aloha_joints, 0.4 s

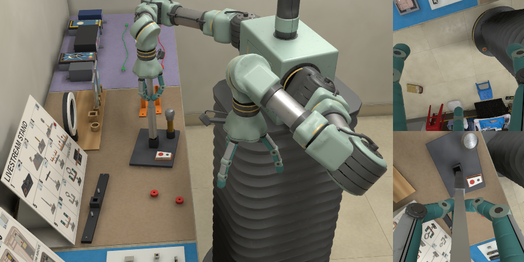R joints 86 57 -76 132 -128 124 108, 370 -249 1033, 1 0 -100, -24 97 0, 5, tips 0 -12 145, 10 8 145, -6 2 142. L joints 120 72 -81 127 -119 149 -89, 303 349 1189, 0 0 -100, 0 -100 0, 142, tips 0 82 147, 71 -41 147, -71 -41 147. Torso joints 405. Base. Camera 715 1197 1959, -27 -76 -59, -94 34 -1
[2.095, 1.265, -1.420, 2.209, -2.085, 2.600, -1.561, 1.00, 0.000, 0.082, 0.147, 0.071, -0.041, 0.147, -0.071, -0.041, 0.147, 1.500, 0.990, -1.319, 2.299, -2.237, 2.160, 1.885, 0.03, 0.000, -0.012, 0.145, 0.010, 0.008, 0.145, -0.006, 0.002, 0.142, 0.405, 0.000, 0.000, 0.000]

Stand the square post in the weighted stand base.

[2.095, 1.265, -1.420, 2.209, -2.086, 2.600, -1.561, 1.00, 0.000, 0.082, 0.147, 0.071, -0.041, 0.147, -0.071, -0.041, 0.147, 1.519, 1.010, -1.344, 2.305, -2.218, 2.133, 1.720, 0.08, 0.003, 0.014, 0.127, -0.016, -0.021, 0.114, 0.000, 0.000, 0.139, 0.405, 0.000, 0.000, 0.000]
